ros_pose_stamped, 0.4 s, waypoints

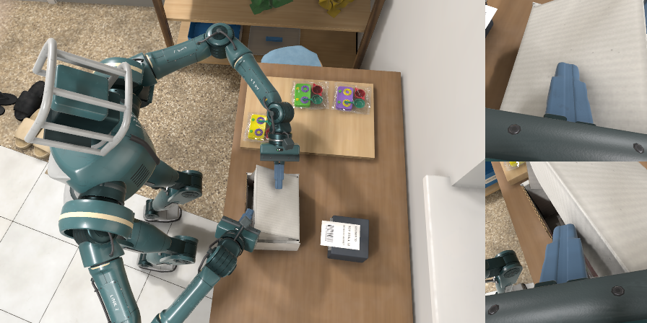R 434 -134 156, 28 76 -58, 94 -35 0, 0. L 517 -46 172, 1 -83 -56, -100 -2 0, 0. Base. Camera 471 -474 1319, -5 40 -92, 100 5 -3
right_pose: {position: {x: 0.4337, y: -0.1343, z: 0.1563}, orientation: {x: -0.730, y: -0.508, z: -0.375, w: 0.261}}
right_gripper: {position: 0.0000}
left_pose: {position: {x: 0.5168, y: -0.0461, z: 0.1723}, orientation: {x: 0.631, y: -0.619, z: 0.333, w: 0.329}}
left_gripper: {position: 0.0000}
base: {forward: 0.0000, left: 0.0000, turn_left: 0.000}

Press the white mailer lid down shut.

right_pose: {position: {x: 0.4294, y: -0.1285, z: 0.1383}, orientation: {x: -0.729, y: -0.508, z: -0.377, w: 0.261}}
left_pose: {position: {x: 0.5048, y: -0.0467, z: 0.1563}, orientation: {x: 0.630, y: -0.621, z: 0.328, w: 0.331}}
base: {forward: -0.0002, left: 0.0000, turn_left: 0.000}
